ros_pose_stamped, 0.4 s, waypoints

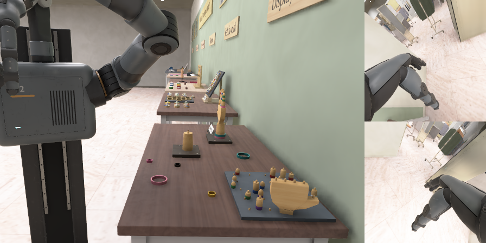R 378 -476 1033, 0 0 -100, 100 0 0, 96, tips 17 -13 122, 29 106 123, 6 107 125, -18 107 121. L 543 -48 1116, 0 0 -100, -100 0 0, 96, tips 17 13 122, 29 -106 123, 6 -107 125, -18 -107 121. Base. Camera 1003 43 1156, -88 41 -23, 42 91 3
right_pose: {position: {x: 0.3777, y: -0.4764, z: 1.0332}, orientation: {x: -0.707, y: -0.707, z: 0.001, w: 0.002}}
right_gripper: {position: 0.0960}
right_thumb: {thumb_x: 0.0168, thumb_y: -0.0127, thumb_z: 0.1219}
right_index: {index_x: 0.0291, index_y: 0.1060, index_z: 0.1235}
right_middle: {middle_x: 0.0056, middle_y: 0.1070, middle_z: 0.1246}
right_ring: {ring_x: -0.0180, ring_y: 0.1068, ring_z: 0.1211}
left_pose: {position: {x: 0.5426, y: -0.0480, z: 1.1155}, orientation: {x: 0.707, y: -0.707, z: -0.002, w: 0.001}}
left_gripper: {position: 0.0960}
left_thumb: {thumb_x: 0.0168, thumb_y: 0.0126, thumb_z: 0.1220}
left_index: {index_x: 0.0291, index_y: -0.1060, index_z: 0.1235}
left_middle: {middle_x: 0.0056, middle_y: -0.1069, middle_z: 0.1246}
left_ring: {ring_x: -0.0180, ring_y: -0.1070, ring_z: 0.1210}
base: {forward: 0.0000, left: 0.0000, turn_left: 0.000}

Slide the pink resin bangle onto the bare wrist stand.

right_pose: {position: {x: 0.3747, y: -0.4766, z: 1.0344}, orientation: {x: -0.707, y: -0.707, z: 0.000, w: 0.000}}
left_pose: {position: {x: 0.5392, y: -0.0481, z: 1.1173}, orientation: {x: 0.707, y: -0.707, z: 0.000, w: 0.000}}
base: {forward: 0.0052, left: 0.0000, turn_left: 0.014}
